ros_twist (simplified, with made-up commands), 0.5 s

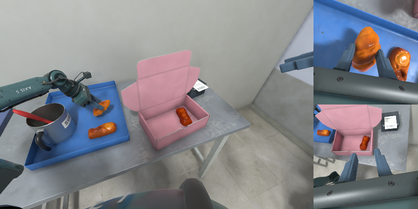R 494 -229 375, 43 63 -65, 82 -57 -1, 34. L 524 404 79, 36 -41 -84, -76 -65 0, 43. Base. Camera 110 19 530, 72 17 -68, 23 -97 0

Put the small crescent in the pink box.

right_twist: {linear: {x: 0.000, y: 0.000, z: 0.000}, angular: {x: 0.00, y: 0.00, z: 0.00}}
right_gripper: {position: 0.034}
left_twist: {linear: {x: -0.172, y: -0.141, z: 0.038}, angular: {x: -0.01, y: 0.07, z: 0.60}}
left_gripper: {position: 0.040}
cmd_vel: {linear: {x: 0.000, y: 0.000}, angular: {z: 0.000}}
